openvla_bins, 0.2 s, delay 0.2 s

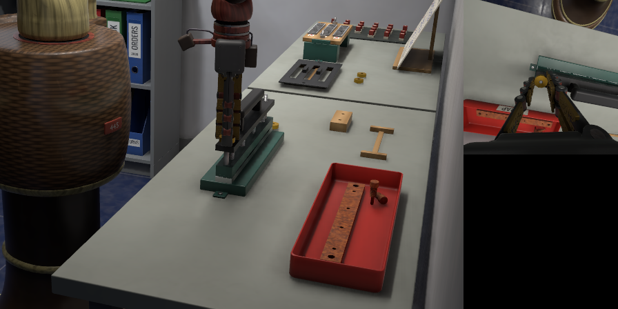R -8 -42 1359, -4 93 36, 3 -35 93, 27. Base. Camera 574, 5 -93 -36

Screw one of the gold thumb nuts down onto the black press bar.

128 128 128 123 213 161 38 128 128 128
